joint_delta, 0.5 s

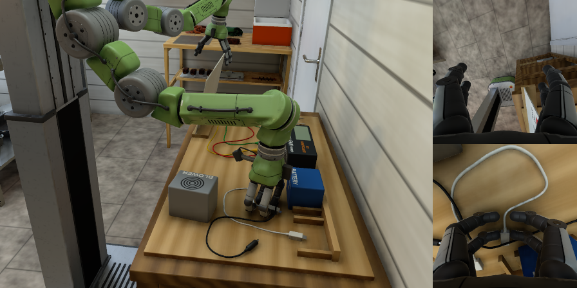R joints 8 17 15 64 139 120 62, 546 -258 10, -3 1 -100, 36 93 0, 15, tips 18 -15 131, 18 16 131, -18 16 130, -18 -16 131. L joints 57 -4 70 44 118 136 -127, 298 612 168, -14 14 -98, 95 -25 -17, 126, tips 18 74 147, 18 -74 147, -18 -74 147, -18 74 147. Torso joints 826. Base. Camera 515 -992 535, -10 89 -44, 99 13 3

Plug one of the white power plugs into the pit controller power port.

R500501499499500500500486t500507500i500491500m500500500r500500500 B500500500
